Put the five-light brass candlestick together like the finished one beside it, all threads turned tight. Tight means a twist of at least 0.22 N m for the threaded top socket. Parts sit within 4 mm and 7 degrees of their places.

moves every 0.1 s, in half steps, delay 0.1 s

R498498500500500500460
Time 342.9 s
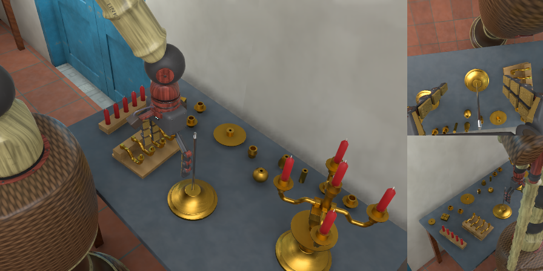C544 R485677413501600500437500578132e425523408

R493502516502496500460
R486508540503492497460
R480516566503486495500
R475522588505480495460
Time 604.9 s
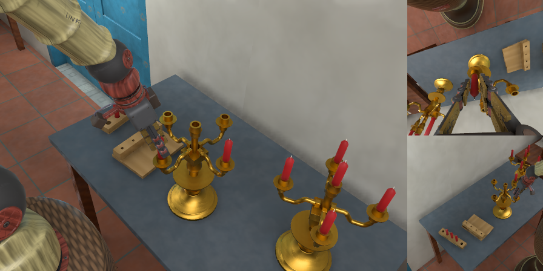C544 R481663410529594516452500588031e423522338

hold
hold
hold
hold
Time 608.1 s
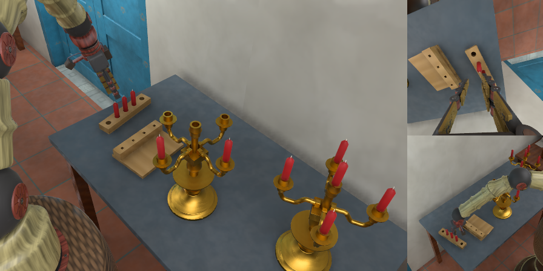C544 R430705516526596513452501588034e416570426

R497518503
R498508498
R498502500
R498500500502500500500
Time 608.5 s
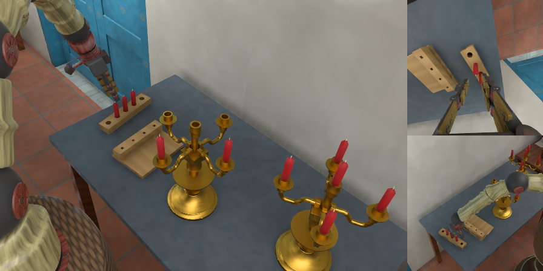C544 R430708517527595514452501588034e416572427

hold
hold
R499496496
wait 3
R500514498
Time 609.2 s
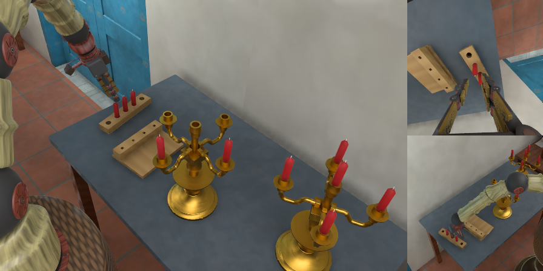C544 R430709517527595515452500588034e415573428

R500534498
R501544496
R500540498
R499538496
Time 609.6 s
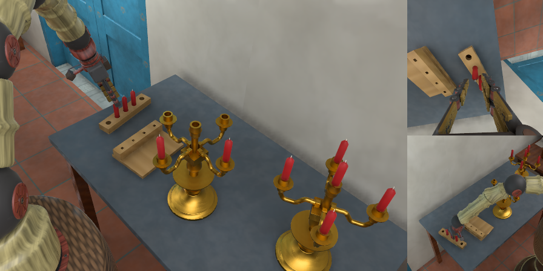C544 R430716518527595514452501588034e415579430

R499538496
R499536496
R500528498502500500466
R499516496
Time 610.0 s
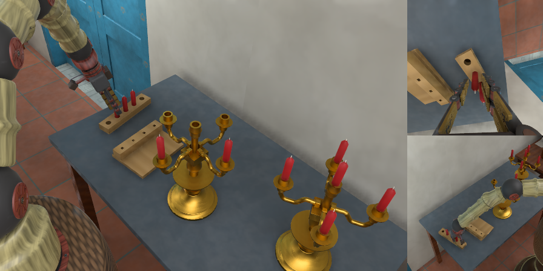C544 R430725518527595514452500588034e415585433

R501504496
hold
hold
hold
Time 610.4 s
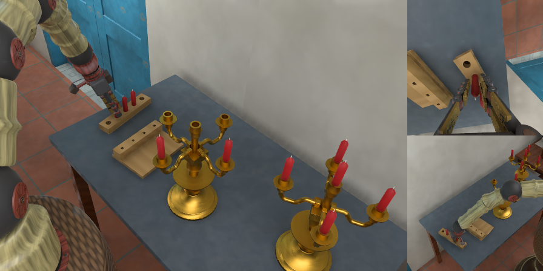C544 R430727517527595515452500588018e415586433

hold
hold
hold
R500482498
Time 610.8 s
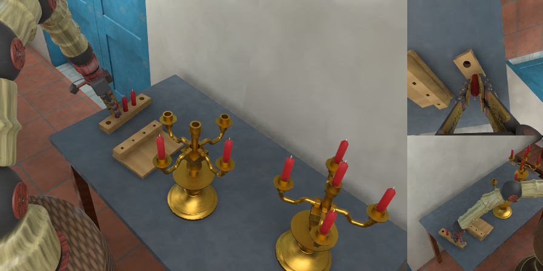C544 R430727518527595515452500588017e415586433

R500470498
R500462498
R499460496
R503446495
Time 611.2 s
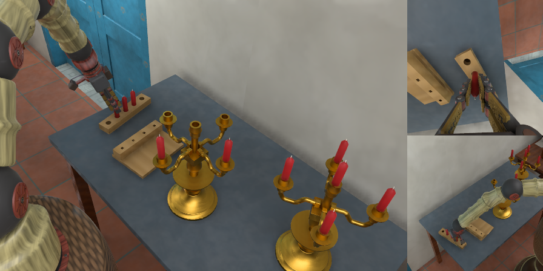C544 R430722517527595515452500588017e415581431

R510432490
R534432470
R559436452498500500500
R574442444
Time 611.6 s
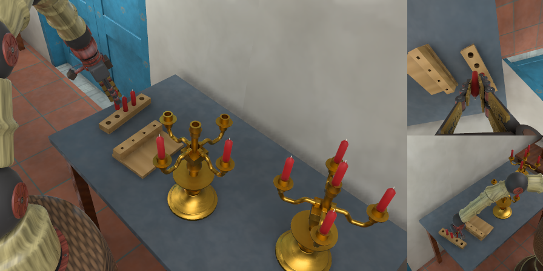C544 R435709513527595515452500588017e419568424

R576446444
R575450442
R573448442
R573446442
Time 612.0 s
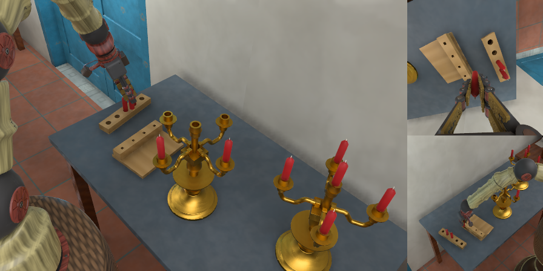C544 R449699503527595515452499587017e426559417

R575446440
R575446442
R575448442
R575448442
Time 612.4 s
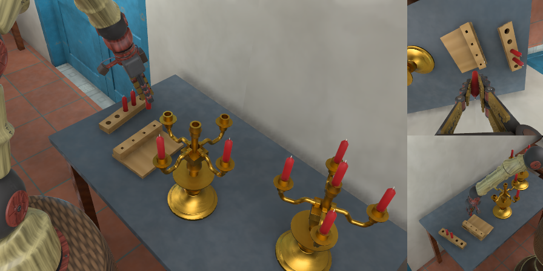C544 R467687489527595515452500587017e435546403

R573448442
R573446442
R573446442
R573446442
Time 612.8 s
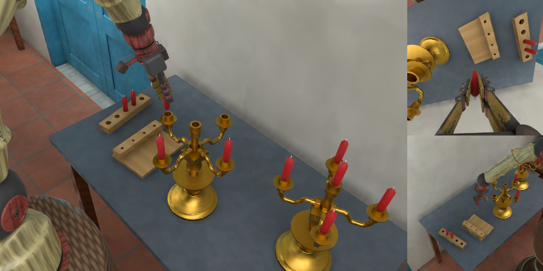C544 R482677478527595515451500587017e440539394

R575448442
R575448442
R575448442
R573446442
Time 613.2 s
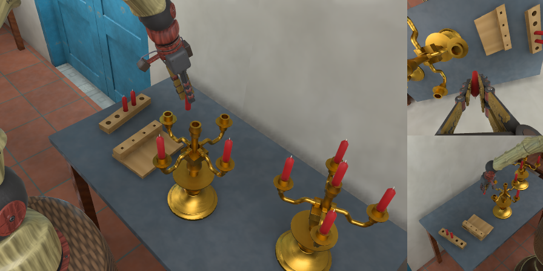C544 R500665464527595515452500587017e445531380

R573446441500500500500
R571452443
R567458450
R545484463
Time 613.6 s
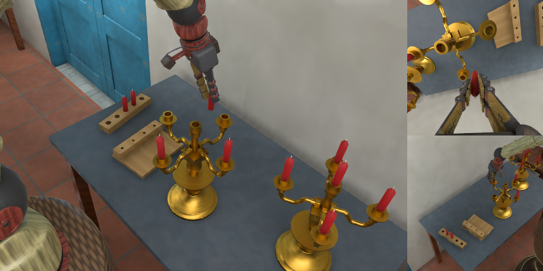C544 R514656453527595516451499587017e447527373

R524504480
R510510490
R505504495
R501500494
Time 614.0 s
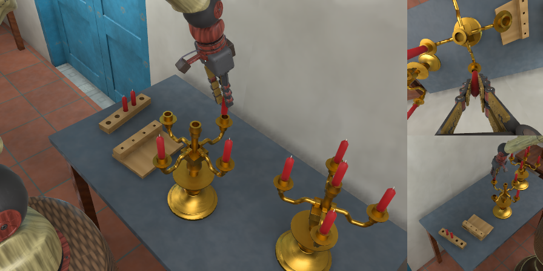C544 R521655448527595515452500587017e450527371

hold
hold
hold
R502498498
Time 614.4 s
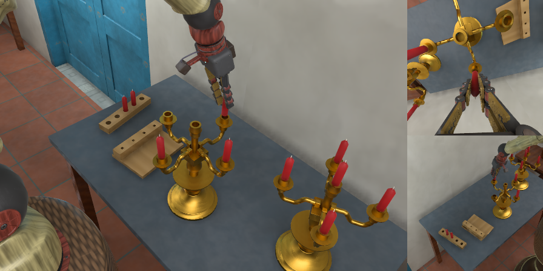C544 R521656448527595515452500587017e450527371

hold
hold
hold
hold
hold
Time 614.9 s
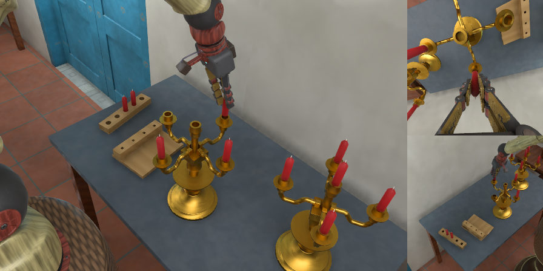C544 R522656448527595515452500587017e450527371

R500498498
R500498498500500502500
R502500500498500502500
R502500500498500502500
R502502500498500502500
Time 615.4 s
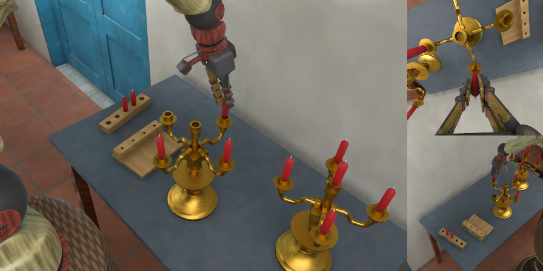C544 R522656448526596514452500588017e451528373

R502502498498500502500
R502504498498500502500
R499506496
R499508496
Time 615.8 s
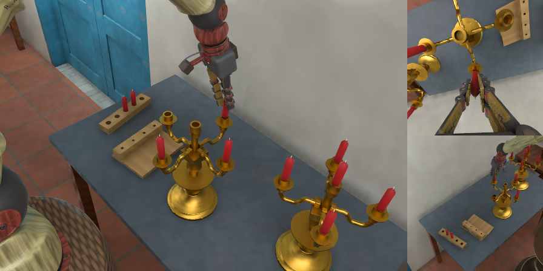C544 R522658449524596513452500587017e452528374

R499508496
R499508496
R499508496
R499508496
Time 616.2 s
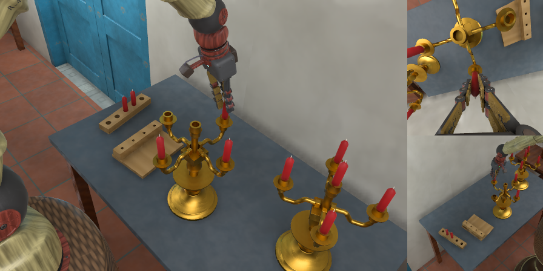C544 R522660449524596513452500588017e453529374

R500508498
R500508498
R499504496
R499500496
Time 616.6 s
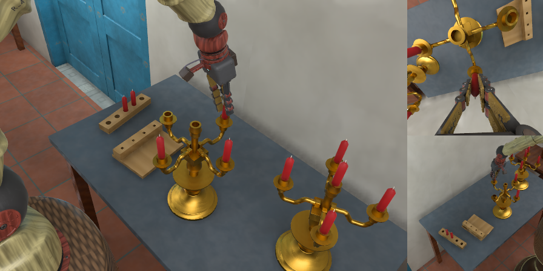C544 R522663449524596513452500588017e453530376

hold
hold
hold
R499498496500500500514
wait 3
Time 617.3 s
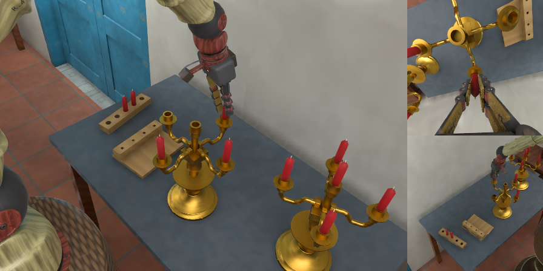C544 R522663449524596513452500588017e453530376

hold
hold
hold
hold
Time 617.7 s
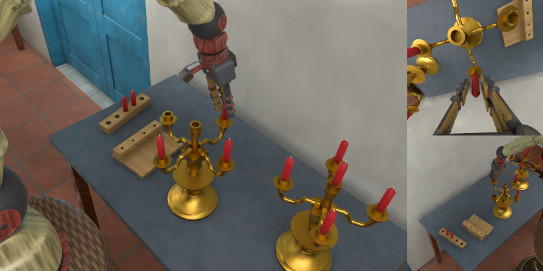C544 R522663448524596513452500588031e454530376

hold
hold
hold
hold
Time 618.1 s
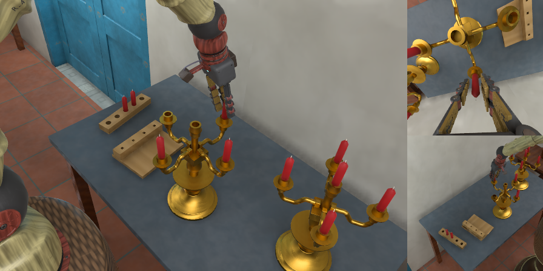C544 R522663449524596513452500588031e454530376

hold
R499472496
R493446495499500504503
R470430493493500516500
R444434490485500526500
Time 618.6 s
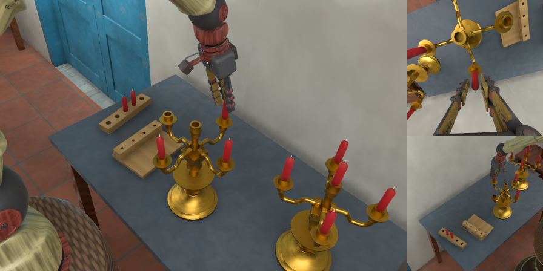C544 R521656448522597512452500588031e452528373

R424466507484500528500
R413502532485500526500
R417530550490500519500
R425542560494500510500
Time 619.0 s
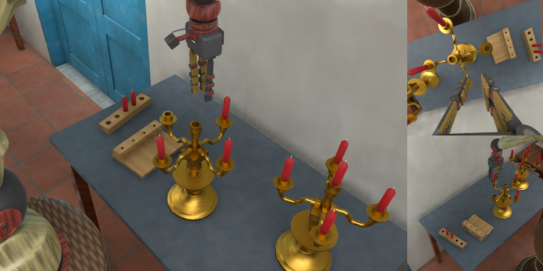C544 R504651452504600502451500587034e450527376

R432546561499500504500
R436546562
R438548563
R439550565
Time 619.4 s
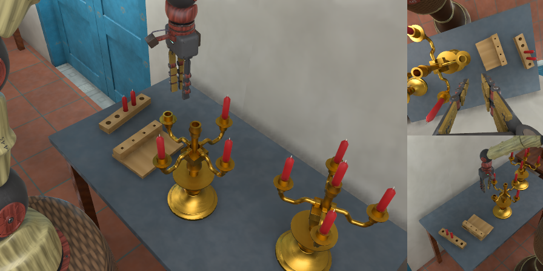C544 R489663468501600500452501588034e449535391

R439550567
R441550567
R441550567
R439548567504500499500
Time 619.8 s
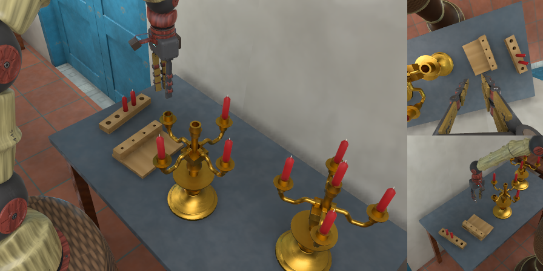C544 R477674482501600500452501588034e446541400

R439546565505500497500
R439546565505500495500
R437546566506500492500
R437544567508500490500
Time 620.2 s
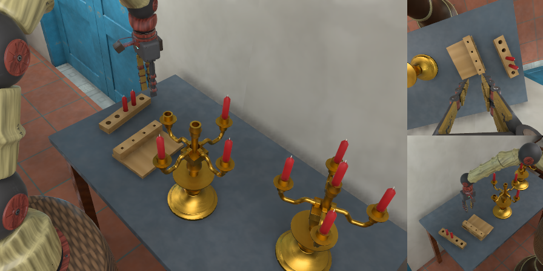C544 R462686499505600502452501588034e439553415

R437542566510500488500
R435542566509500486500
R435540566511500485500
R434540564513500483500
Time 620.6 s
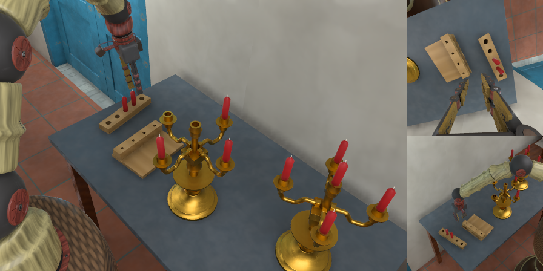C544 R448696514515599507452501588034e429564425

R438540561513500483500
R444540554511498483500
R465536535508498490500
R483528514507500494500
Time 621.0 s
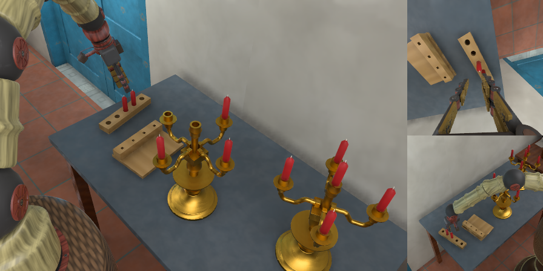C544 R437705526526596513452501588034e420575431

R497516503
R500508498
R500502498
R498500498
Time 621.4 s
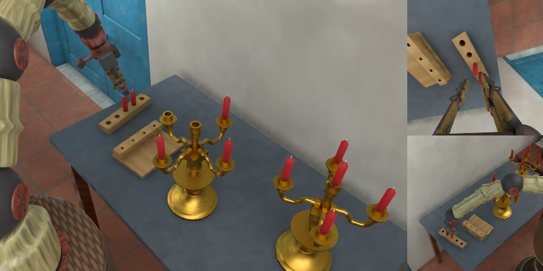C544 R436708527527595515452500588034e419577432

hold
hold
hold
hold
R500514498
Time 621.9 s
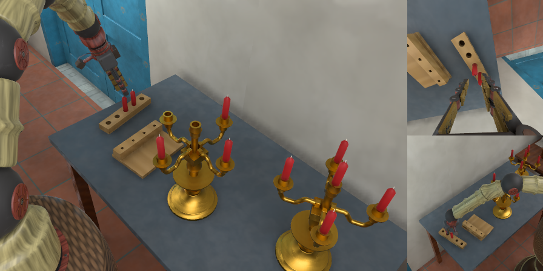C544 R436709527527595515452500588034e419578432

R500532498
R499542496
R500540498
R500540498
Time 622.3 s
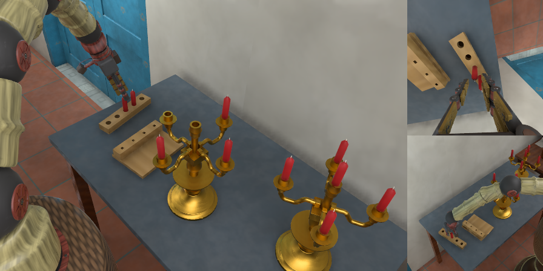C544 R436715527527595515452500588034e419582434

R499540496
R500534498
R501526496500500500466
R501514496
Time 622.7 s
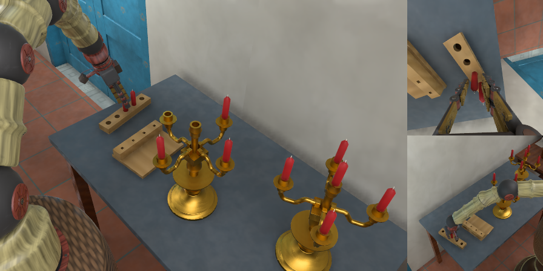C544 R436725527527595515452500588034e419590437

R499504496
hold
hold
R500496498
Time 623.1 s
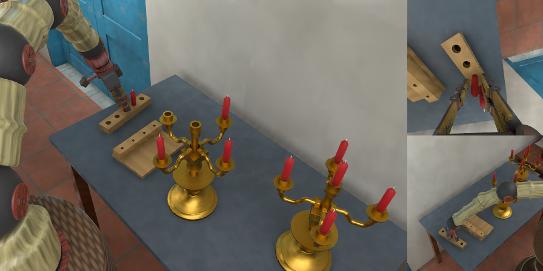C544 R436727527527595515452500588032e419591437

hold
hold
hold
R502482498
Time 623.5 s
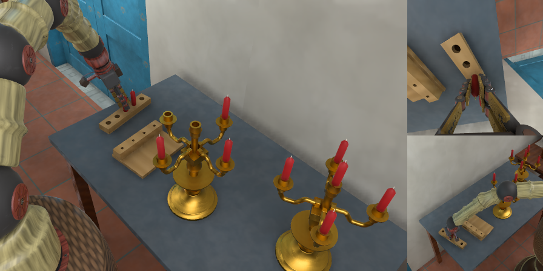C544 R436727527527595514452500588017e419591437

R502468498
R500460498
R499460494
R501446494
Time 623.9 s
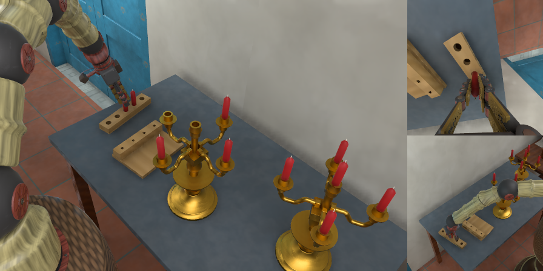C544 R436722527527595515452500588017e419586435

R507430486
R522424462
R537428436500500500500
R546434422
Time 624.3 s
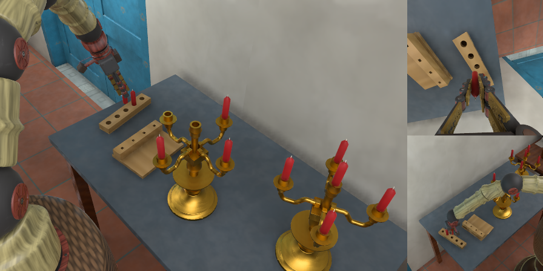C544 R439708522527595515452500588017e421571428

R548436422
R548438422
R546438422
R546438422
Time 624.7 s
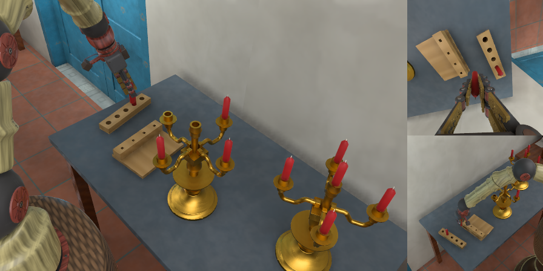C544 R449694505527595516452499587017e426554415

R545438420
R548436422
R548436422
R545438420
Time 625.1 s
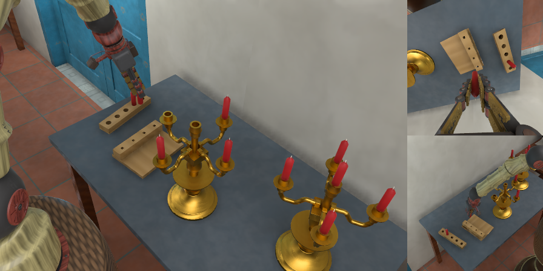C544 R460681488527595516452499587017e431541399

R545438420
R546438422
R546438422
R546438422
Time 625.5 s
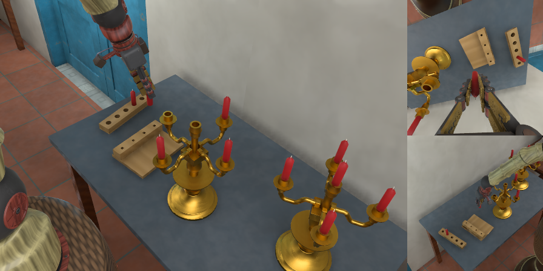C544 R469668471527595516452499587017e433530383

R546436422498500500500
R546440424
R541448429
R529476448
